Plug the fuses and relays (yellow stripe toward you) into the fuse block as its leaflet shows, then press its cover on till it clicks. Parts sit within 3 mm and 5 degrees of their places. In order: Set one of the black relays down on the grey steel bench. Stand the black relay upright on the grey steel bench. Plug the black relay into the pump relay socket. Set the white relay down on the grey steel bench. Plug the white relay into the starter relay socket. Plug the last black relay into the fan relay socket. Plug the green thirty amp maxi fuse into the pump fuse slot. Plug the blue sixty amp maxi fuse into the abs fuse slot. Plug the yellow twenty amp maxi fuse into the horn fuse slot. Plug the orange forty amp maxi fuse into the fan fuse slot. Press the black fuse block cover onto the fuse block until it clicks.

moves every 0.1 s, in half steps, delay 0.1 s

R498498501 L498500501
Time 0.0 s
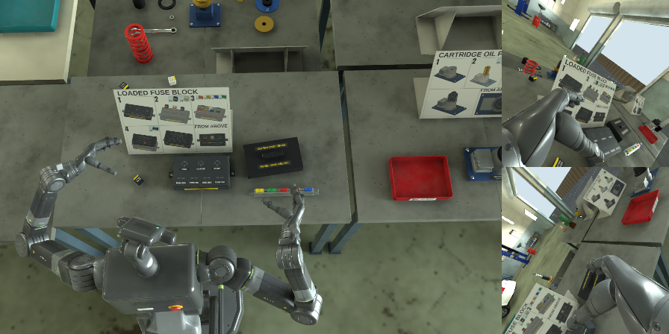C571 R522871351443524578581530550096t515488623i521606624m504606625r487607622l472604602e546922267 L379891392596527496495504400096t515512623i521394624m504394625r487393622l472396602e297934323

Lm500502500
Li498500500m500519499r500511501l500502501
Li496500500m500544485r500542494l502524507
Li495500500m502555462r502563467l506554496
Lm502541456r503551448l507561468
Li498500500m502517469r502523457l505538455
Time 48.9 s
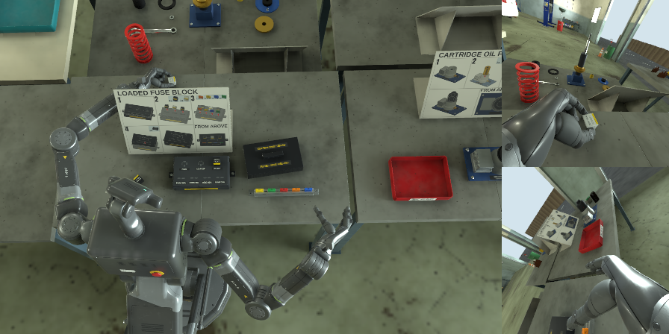C571 R569901346485524596595530507096t515488623i521606624m504606625r487607622l472604602e507943272 L412941497581558510513500401012t515473624i515437625m507456571r491460563l479461556e328900408

Lm500500497l500500498
Lm500500497r499500497l500500498
L497496499
L489482497502502499500t503472490m500500497r500499497l500499498
L473468492502504499500
L447472478500512500500m500500497r500499498
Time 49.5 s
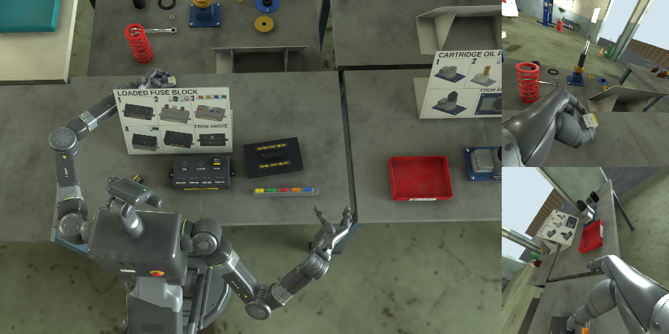C571 R569901347485524596595530507096t515488623i521606624m504606625r487607622l472604602e507943272 L412939497581557510512500401012t515473624i515436625m507456566r490460559l479460553e327900407

L425480466500522500500
L407486459499528498500m500499498r499499499l500499499
L401484456499532498500
L401482451502534499500
L403484450502534499500r500498499e450518466
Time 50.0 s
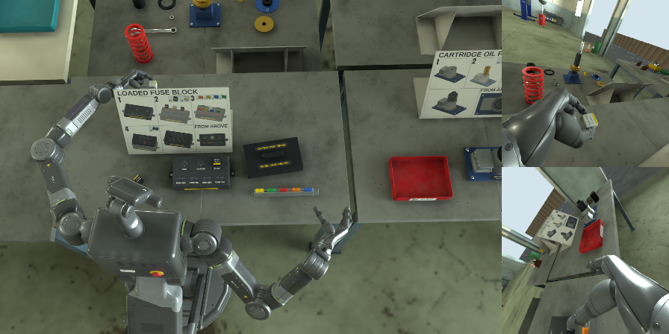C571 R569901346485524596595530507096t515488623i521606624m504606625r487607622l472604602e507943272 L391934488582557494493500400012t515473624i515436625m507455563r490458557l478459551e309908399

L403488448500534500500e457508466
L408492443500534500500e463508470
L409496438499536498500e467506472
L414502433499536498500
L421504429500536500500
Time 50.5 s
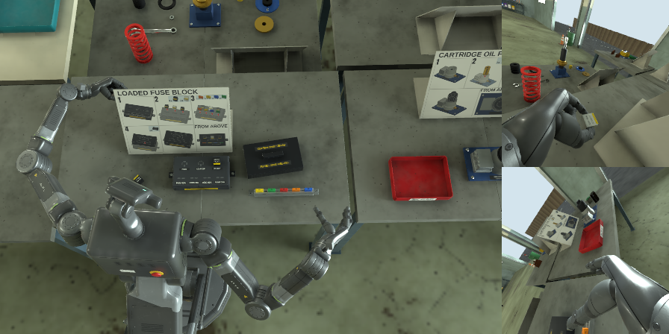C571 R569901346485524596595530507096t515488623i521606624m504606625r487607622l472604602e507943272 L366931472576557470463501407012t515473624i515436625m507455563r490457556l478459551e297911390

L423508425498538501500
L427510424498538501500
L431512426500536500500
L443518440500528500500
L460522456498522501500
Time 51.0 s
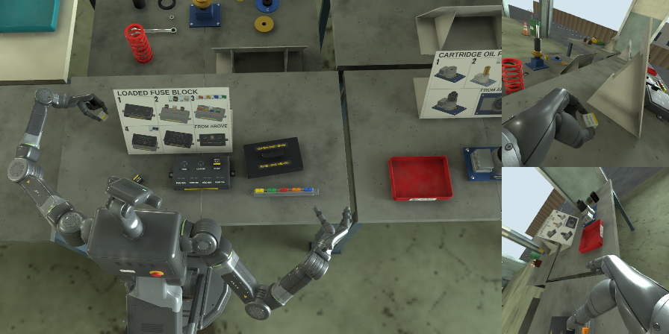C571 R569901346485524596595530507096t515488623i521606624m504606625r487607622l472604602e507943272 L345934451562558447435501424012t515473624i515436625m507455563r490457556l478459551e290912383

L477528474498514501500e497502495
L493528492
L498522501
L501516502
hold
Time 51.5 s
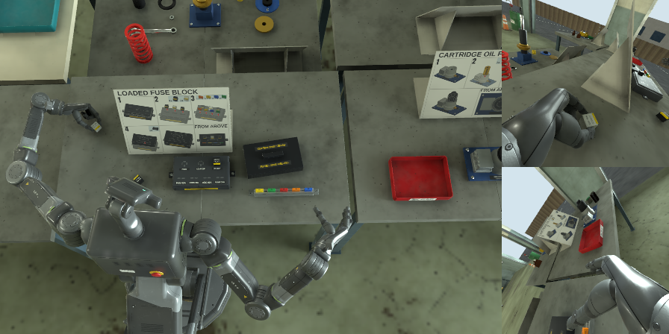C571 R569901346485524596595530507096t515488623i521606624m504606625r487607622l472604602e507943272 L339940445556558441427500431012t515473624i515436625m507455563r490457556l478459551e289913381

L500502500
hold
hold
L500504500t501486496i502514496
Lt499500500i500501500
Lt500501500i500499500
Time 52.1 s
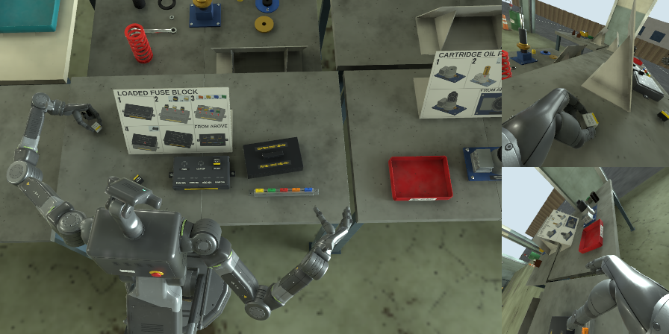C571 R569901346485524596595530507096t515488623i521606624m504606625r487607622l472604602e507943272 L339941445556558441427501431013t516473624i515435626m507455563r490457556l478459551e289914382

Lt500501500i500499500
Lt500502500i500498500
L498498501t500502500i500498500
L498496501t499508500i500491500m500501504r500502504l500500502
L498490501i500491500m500502507r500501503l500501503
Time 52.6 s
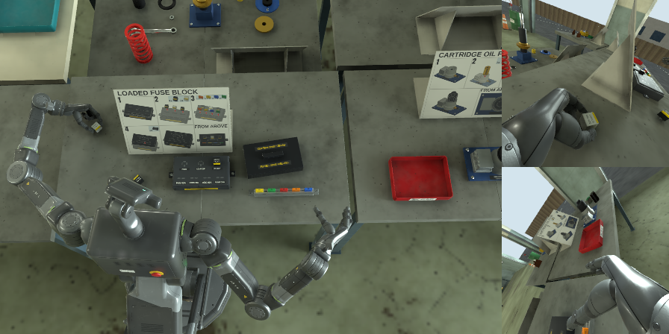C571 R569901346485524596595530507096t515488623i521606624m504606625r487607622l472604602e507943272 L339941445556558441427500431018t516476624i515432626m507455563r490457556l478459551e289914381

L500474500m499501509r500502507l501502506
L500460500500496500500t500502500r500500504
L499468498499486503500m500499504r500500504l500500503
L497482495499474507500r500500502l500500502
L496492493499466507500m500500502r500500502l500500502
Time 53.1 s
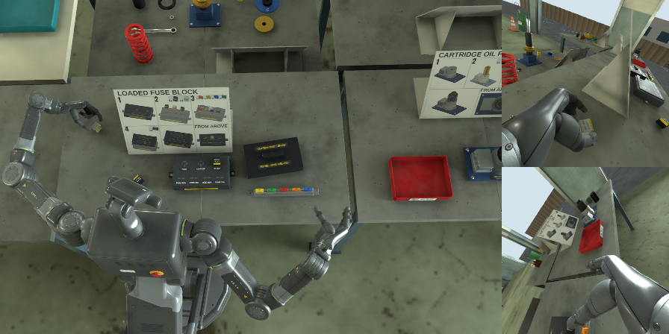C571 R569901346485524596595530507096t515488623i521606624m504606625r487607622l472604602e507943272 L339935445559559445433499426028t515483624i515423626m506456573r490458563l478460557e287912379

L498494492499464507500
L498496492499464507500r500501501
L498496492500464509500r500501501
L498498492500464509500
L499496494499464507500
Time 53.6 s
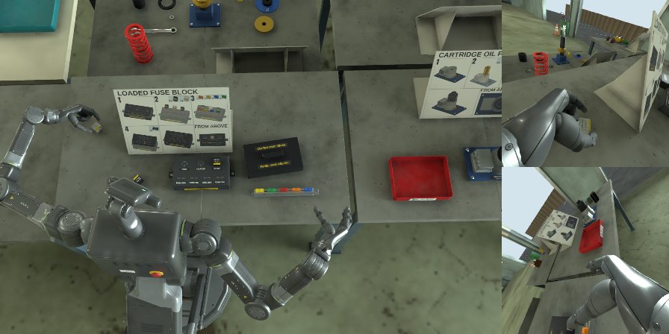C571 R568901346485524596595530507096t515488623i521606624m504606625r487607622l472604602e507943272 L339934443570564467461494408028t515483624i515423626m506457574r490459565l478460559e276908364

L499496494499464507500r500500501
L499496494500464509500
L501498493500464509500
L501498493500464509500
L501496493498464508500
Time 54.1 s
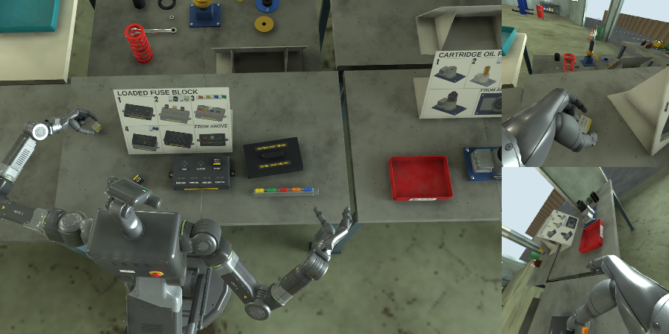C571 R568901346485524596595530507096t515488623i521606624m504606625r487607622l472604602e507943272 L339933442571570492495493400028t515483624i515423626m506457574r490460566l478460559e271902351

L502496495498464508500
L500498496499464507500
L502496495500464509500
L502496495500462509500
L501496497499462507500
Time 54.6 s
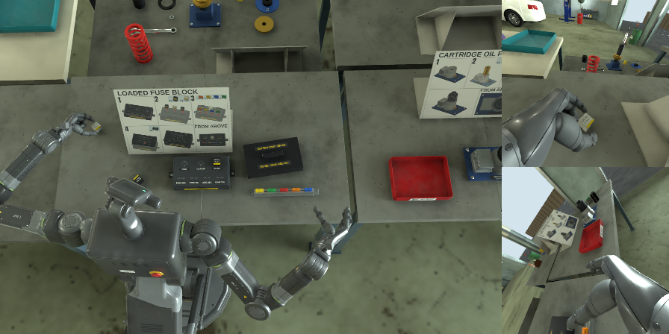C571 R568901346485524596595530507096t515488623i521606624m504606625r487607622l472604602e507943272 L339932440564575515529494405028t515483624i515423626m506457574r490460566l478460559e269900345

L501498497499464507500
L502498495499464510500
L502496495499464510500e508500532
L503496496499464507500
L503496496499468507500
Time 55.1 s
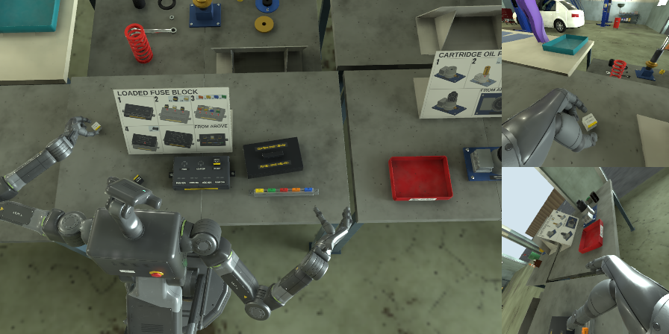C571 R569901346485524596595530507096t515488623i521606624m504606625r487607622l472604602e507943272 L339931439550580535560497420028t515483624i515423626m506457574r490460566l478460559e270900350

L503498496499472507500
L502498499500480504500
L501500502499488503500
hold
hold
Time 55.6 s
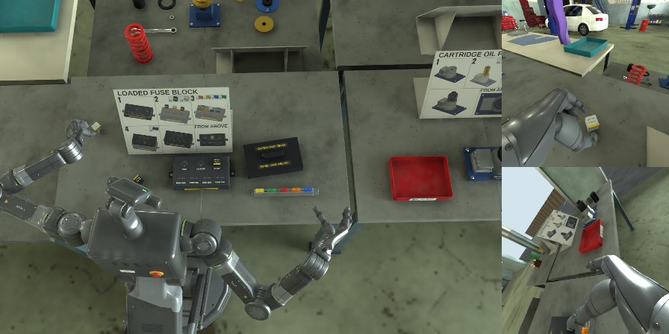C571 R569901346485524596595530507096t515488623i521606624m504606625r487607622l472604602e507943272 L339931439538581543575500434028t515483624i515423626m506457574r490460566l478460559e273902358

L498500501
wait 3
L500502504
hold
L502502504
hold
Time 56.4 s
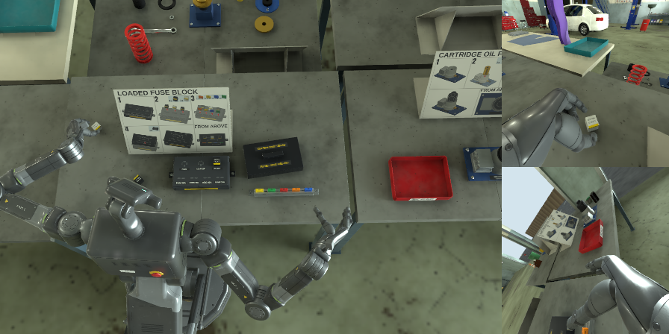C571 R569901346485524596595530507096t515488623i521606624m504606625r487607622l472604602e507943272 L339931439538582543575500434028t515483624i515423626m506457574r490460566l478460559e273902359

hold
hold
L500510516
L499522528498502501500
L500530525
L498532513
